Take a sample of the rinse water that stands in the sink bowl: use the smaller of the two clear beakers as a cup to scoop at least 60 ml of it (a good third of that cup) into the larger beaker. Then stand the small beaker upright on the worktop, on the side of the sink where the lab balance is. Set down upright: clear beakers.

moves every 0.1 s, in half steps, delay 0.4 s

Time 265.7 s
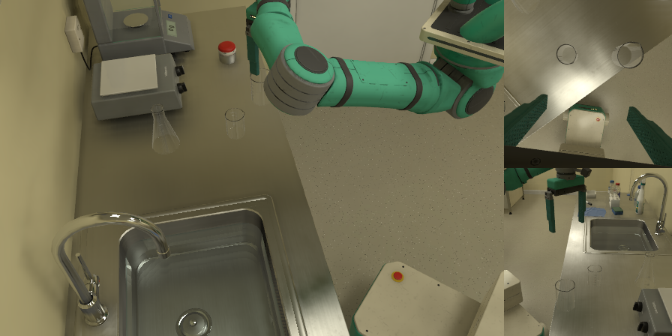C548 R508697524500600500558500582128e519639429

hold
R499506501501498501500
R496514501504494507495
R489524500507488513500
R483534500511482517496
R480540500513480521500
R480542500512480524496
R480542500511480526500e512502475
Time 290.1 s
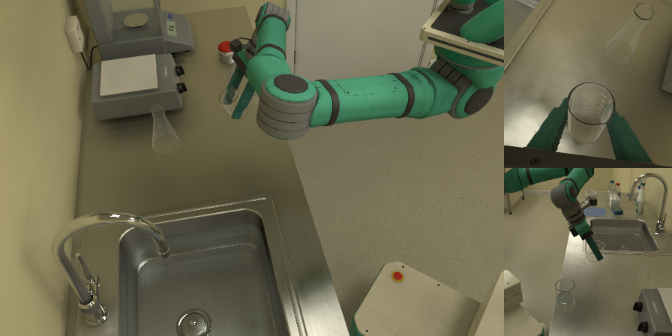C548 R478732511454587481457498590054e514655429

R482560470490500521500e489536511
R493582487496500510500e483554514
R497576497e486552514
R500558500e491540508
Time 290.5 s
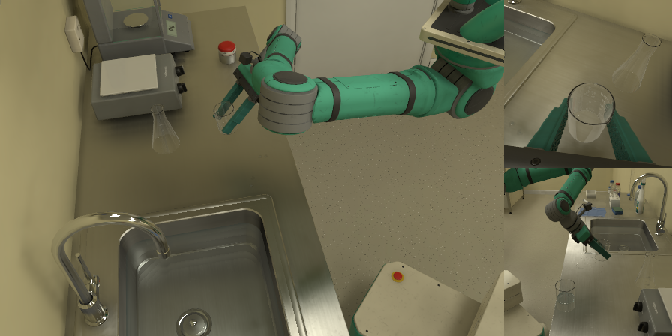C548 R471735500435570470458500591054e514653430

R501540501
R500526500
hold
R500502500
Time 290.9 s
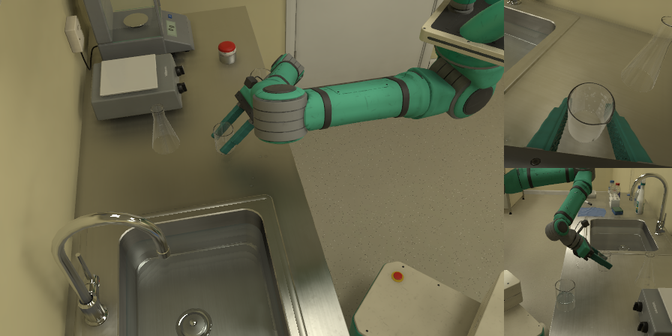C548 R470751497430564468458500591054e511663432

hold
hold
hold
hold
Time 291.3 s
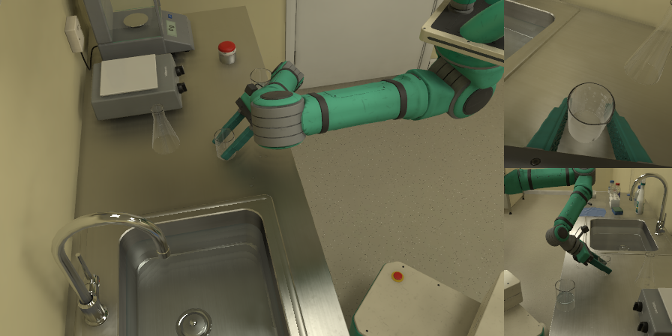C548 R470756497431564468458500591054e510667433

hold
hold
hold
hold
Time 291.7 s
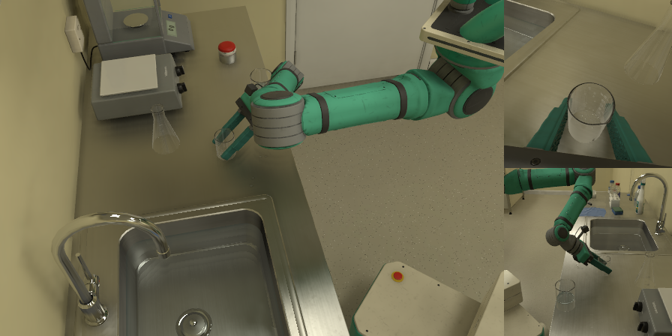C548 R470756497431564468458500591054e510667433

R500502500500500500536
hold
hold
hold
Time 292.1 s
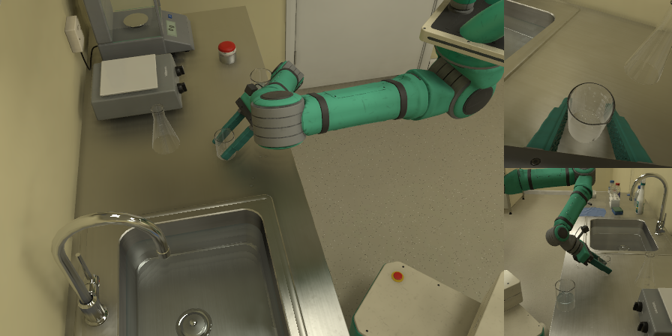C548 R470756497431564468458500591054e510667433

R501498501
R510490504
R520478509
R534460517e498476513
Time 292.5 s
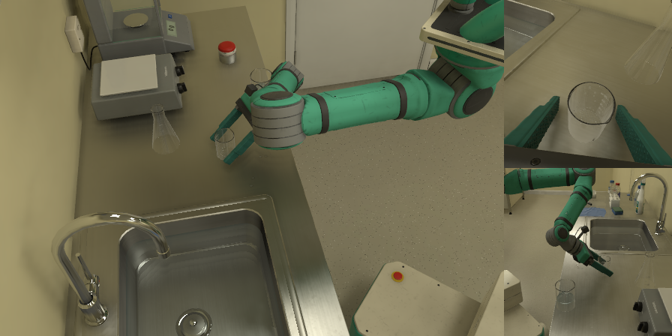C548 R470756497431564468458500591090e510668433

R548444523500500497500e498464518
R552432525503500494500e504428524
R549424522504500490500e513412519
R546422522504500487500e517428503
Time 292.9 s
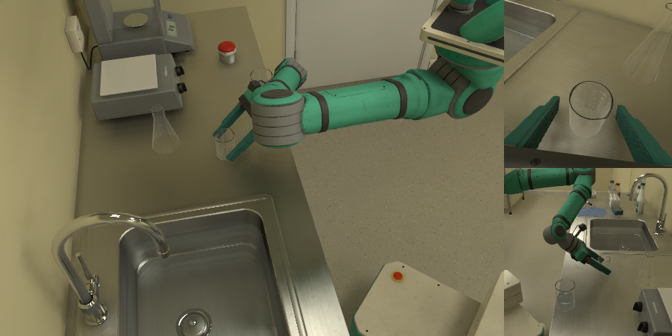C548 R473752498431564468458500591090e510667433

R539426517506498486500e518448490
R530440513506498489500
R520458509503500492500
R510478504
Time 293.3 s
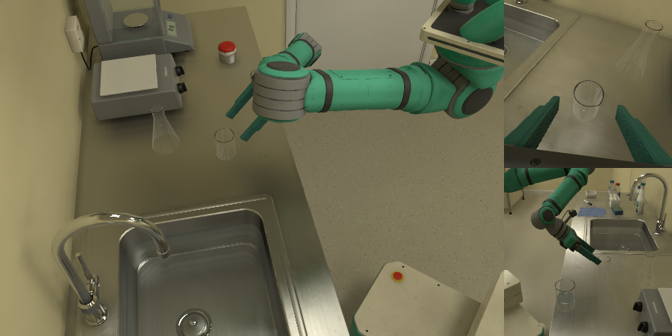C548 R484737503434568470459500591090e511653437

hold
hold
hold
hold
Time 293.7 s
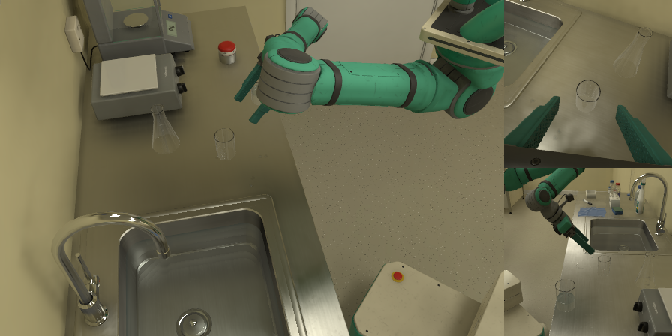C548 R490725506439574472458500591090e515644435

hold
hold
hold
hold
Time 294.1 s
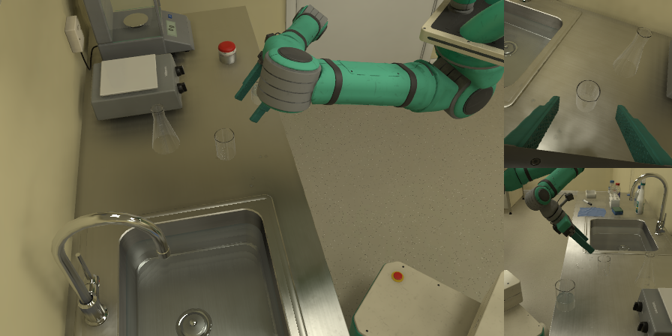C548 R490725506439574472458500591090e515644435

hold
hold
hold
hold
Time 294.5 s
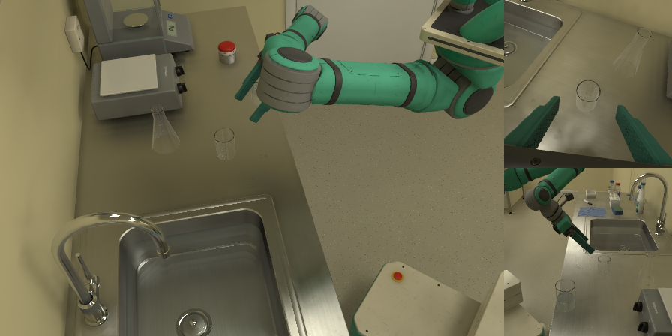C548 R490725506439574472458500591090e515644435

hold
hold
hold
hold
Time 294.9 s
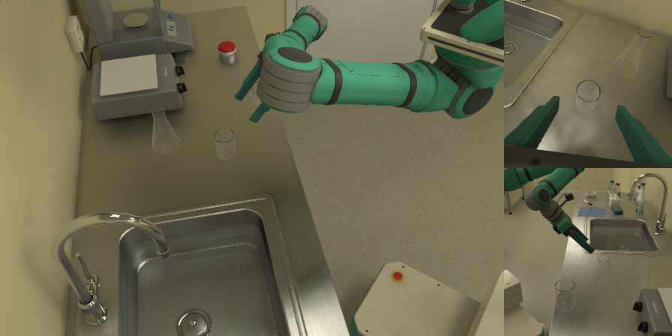C548 R490725506439574472458500591090e515644435

hold
hold
hold
hold
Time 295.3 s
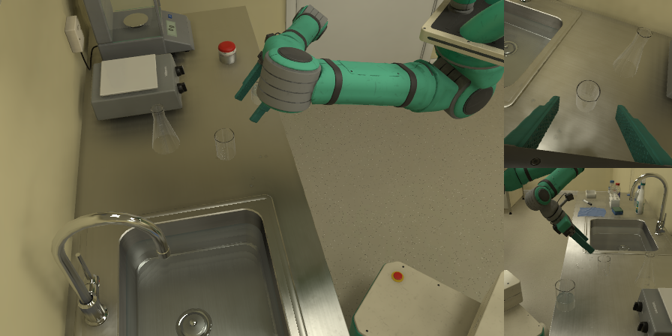C548 R490725506439574472458500591090e515644435

done
